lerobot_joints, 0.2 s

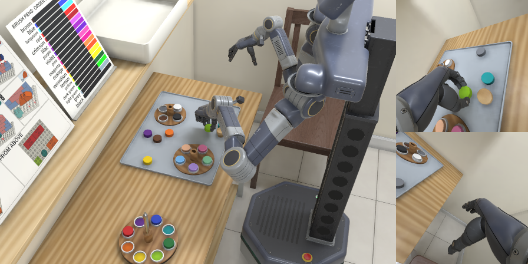R joints 6 13 33 119 16 -100 -33, 402 -342 118, 0 0 -100, 100 0 0, 96, tips 15 -12 123, 21 106 124, 4 106 125, -13 107 122, -28 104 102. L joints 49 59 -103 105 44 -52 22, 442 58 55, 0 0 -100, -72 69 0, 27, tips 15 -25 124, 24 -66 125, 6 -67 125, -10 -40 61, -21 -40 56. Torso joints 556. Base. Camera 63 1384 1357, 22 -68 -70, -95 -31 0
{"right_j1.pos": 5.7, "right_j2.pos": 12.5, "right_j3.pos": 32.9, "right_j4.pos": 119.1, "right_j5.pos": 16.3, "right_j6.pos": -99.8, "right_j7.pos": -32.7, "right_grip.pos": 100, "right_thumb_x.pos": 15.0, "right_thumb_y.pos": -12.0, "right_thumb_z.pos": 123.1, "right_index_x.pos": 21.1, "right_index_y.pos": 105.6, "right_index_z.pos": 124.2, "right_middle_x.pos": 4.0, "right_middle_y.pos": 106.3, "right_middle_z.pos": 125.3, "right_ring_x.pos": -12.5, "right_ring_y.pos": 106.7, "right_ring_z.pos": 121.6, "right_little_x.pos": -28.1, "right_little_y.pos": 104.4, "right_little_z.pos": 102.2, "left_j1.pos": 48.8, "left_j2.pos": 59.0, "left_j3.pos": -102.8, "left_j4.pos": 105.3, "left_j5.pos": 43.8, "left_j6.pos": -52.1, "left_j7.pos": 21.8, "left_grip.pos": 28, "left_thumb_x.pos": 15.3, "left_thumb_y.pos": -24.7, "left_thumb_z.pos": 124.2, "left_index_x.pos": 23.8, "left_index_y.pos": -66.3, "left_index_z.pos": 125.2, "left_middle_x.pos": 6.3, "left_middle_y.pos": -67.2, "left_middle_z.pos": 125.2, "left_ring_x.pos": -9.6, "left_ring_y.pos": -40.3, "left_ring_z.pos": 61.2, "left_little_x.pos": -21.2, "left_little_y.pos": -39.6, "left_little_z.pos": 55.5, "t1.pos": 556.5, "forward.pos": 0.0, "left.pos": 0.0, "turn_left.pos": 0.0}

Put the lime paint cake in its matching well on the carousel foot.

{"right_j1.pos": 5.6, "right_j2.pos": 12.2, "right_j3.pos": 32.9, "right_j4.pos": 119.1, "right_j5.pos": 16.4, "right_j6.pos": -99.4, "right_j7.pos": -32.6, "right_grip.pos": 100, "right_thumb_x.pos": 14.9, "right_thumb_y.pos": -12.0, "right_thumb_z.pos": 123.1, "right_index_x.pos": 21.1, "right_index_y.pos": 105.6, "right_index_z.pos": 124.3, "right_middle_x.pos": 3.9, "right_middle_y.pos": 106.3, "right_middle_z.pos": 125.3, "right_ring_x.pos": -12.6, "right_ring_y.pos": 106.7, "right_ring_z.pos": 121.6, "right_little_x.pos": -28.2, "right_little_y.pos": 104.3, "right_little_z.pos": 102.2, "left_j1.pos": 55.3, "left_j2.pos": 63.0, "left_j3.pos": -101.4, "left_j4.pos": 111.1, "left_j5.pos": 47.5, "left_j6.pos": -54.9, "left_j7.pos": 22.5, "left_grip.pos": 13, "left_thumb_x.pos": 16.3, "left_thumb_y.pos": -35.7, "left_thumb_z.pos": 122.2, "left_index_x.pos": 22.8, "left_index_y.pos": -61.3, "left_index_z.pos": 124.3, "left_middle_x.pos": 6.2, "left_middle_y.pos": -60.7, "left_middle_z.pos": 123.1, "left_ring_x.pos": -9.6, "left_ring_y.pos": -40.3, "left_ring_z.pos": 58.2, "left_little_x.pos": -21.2, "left_little_y.pos": -40.6, "left_little_z.pos": 53.5, "t1.pos": 557.7, "forward.pos": 0.0, "left.pos": 0.0, "turn_left.pos": 0.0}
